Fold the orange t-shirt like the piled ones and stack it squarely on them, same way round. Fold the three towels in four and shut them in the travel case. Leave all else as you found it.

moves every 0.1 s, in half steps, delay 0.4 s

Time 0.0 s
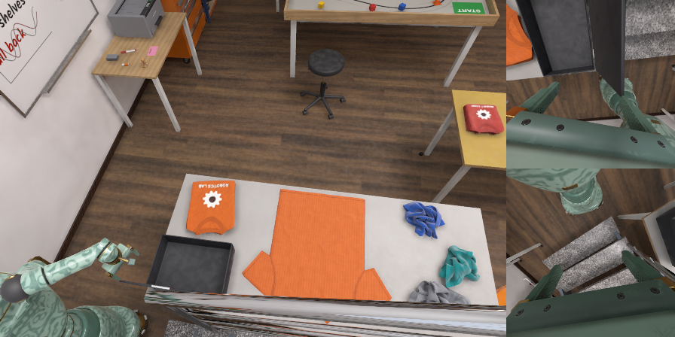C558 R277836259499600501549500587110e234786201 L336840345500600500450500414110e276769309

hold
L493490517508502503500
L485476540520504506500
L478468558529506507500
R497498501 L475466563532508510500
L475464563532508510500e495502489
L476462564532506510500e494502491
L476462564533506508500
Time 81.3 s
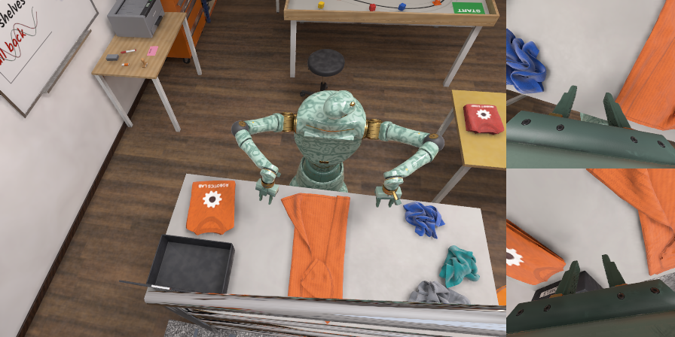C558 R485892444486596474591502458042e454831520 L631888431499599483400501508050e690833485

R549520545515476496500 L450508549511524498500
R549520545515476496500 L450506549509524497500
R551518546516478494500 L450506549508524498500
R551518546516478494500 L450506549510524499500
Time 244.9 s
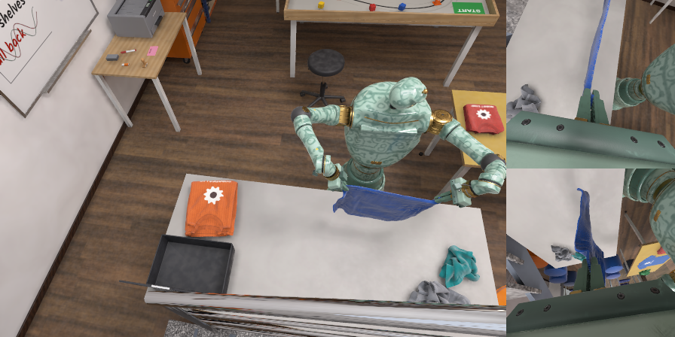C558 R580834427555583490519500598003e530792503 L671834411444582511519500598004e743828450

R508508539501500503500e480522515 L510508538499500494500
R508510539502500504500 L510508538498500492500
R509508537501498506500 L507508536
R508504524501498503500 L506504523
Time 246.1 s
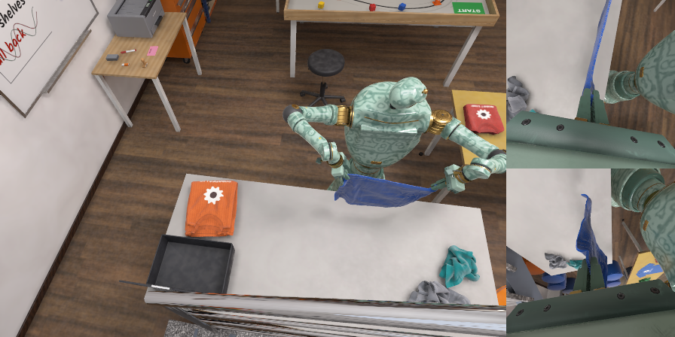C558 R584837444549587491519500598003e522798512 L674838427450586510519500598004e753830455

B500470499
B499464499
B499459498
B499454498
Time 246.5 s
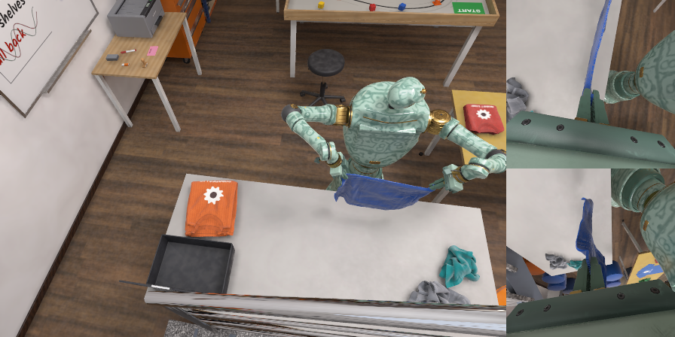C558 R581837444548587491519500598003e518798513 L671838428450586510519500598004e749830456

B500450498
B500446498
B499443497
B499441497
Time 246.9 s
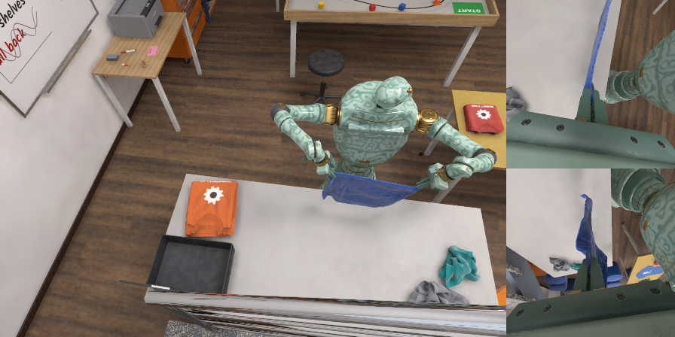C558 R566837447549587491519500598003e504798516 L656838430450586510519500598004e734830458

B499440497
B499439498
B499439498
B500440498
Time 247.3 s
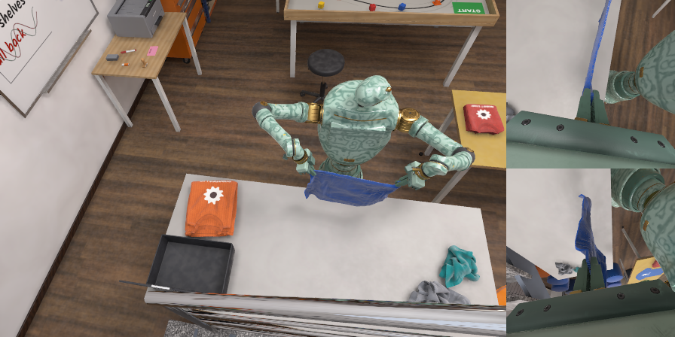C558 R543838451549587490520500598003e481798521 L632838434450586510520500598004e712830461

B500443497
B499446498
B499449498
B499453498
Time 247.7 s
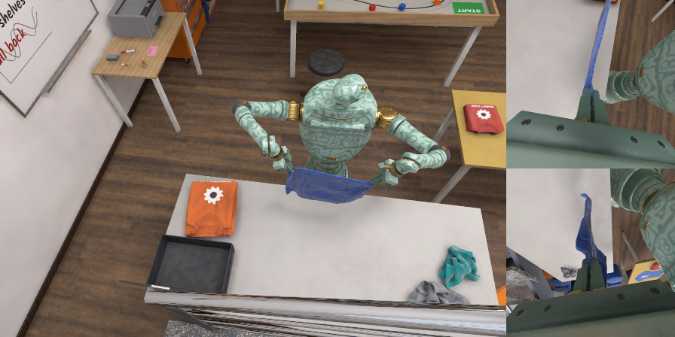C558 R516837457549587490520500598003e456798526 L606838438450586511521500598004e686830465

B499458498
B500463498
B500469499
B500476499
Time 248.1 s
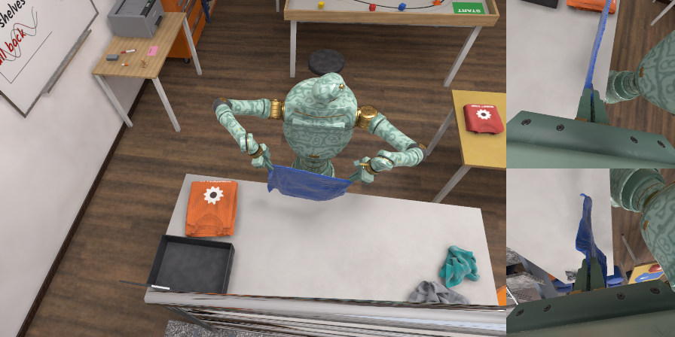C558 R493838462549587490521500598003e433798531 L582838443451586511521500598004e662830469

B500482499
B500489499
hold
hold
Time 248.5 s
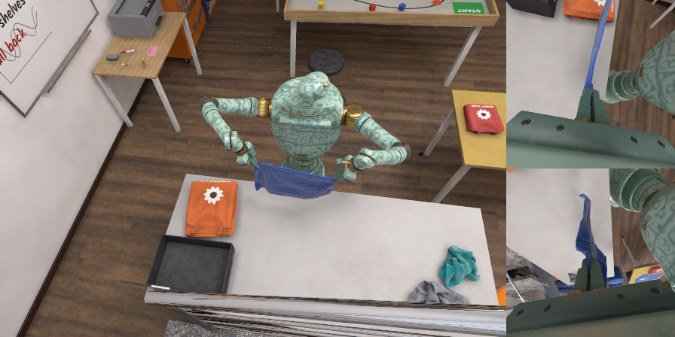C558 R476838465549587489522500598003e417798535 L566838446451586511522500598004e646829471

hold
hold
hold
R499500502500500500500 L499498502
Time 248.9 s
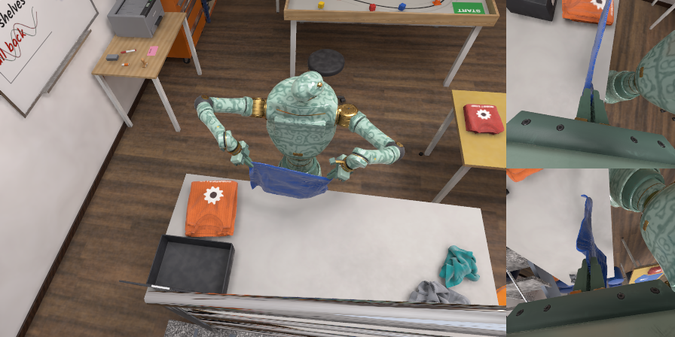C558 R471838466549587489522500598003e412798536 L560838447451586511522500598004e641829472

L502498501500500500500
hold
hold
hold
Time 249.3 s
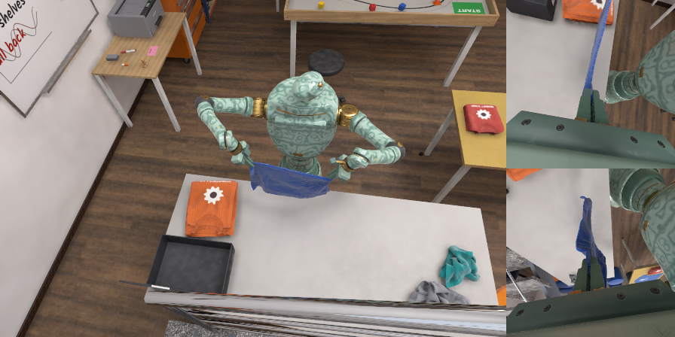C558 R471838466548587489522500598003e412798536 L561838447451586511522500598004e641829472

hold
hold
hold
hold
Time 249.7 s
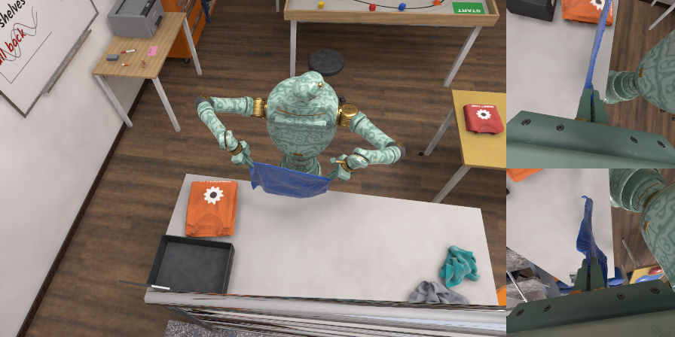C558 R472837466548587489522500598003e412798536 L561838447450586512522500597004e641830472

hold
hold
hold
hold
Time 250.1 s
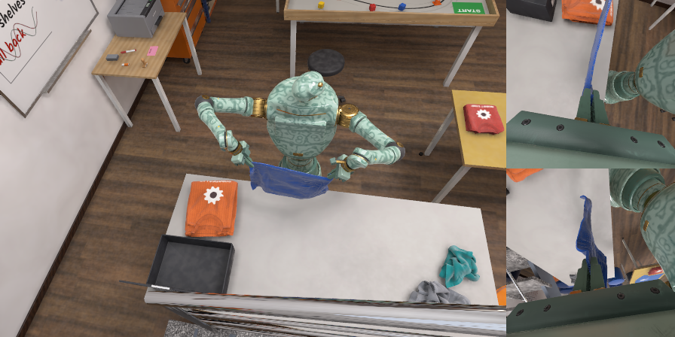C558 R472837466548587489522500598003e412798536 L561838447450586512522500597004e641830472

hold
R504520512 L505520513
R507542522500498500500 L511542527499498497500
R509554526498496499500 L512550532499496497500
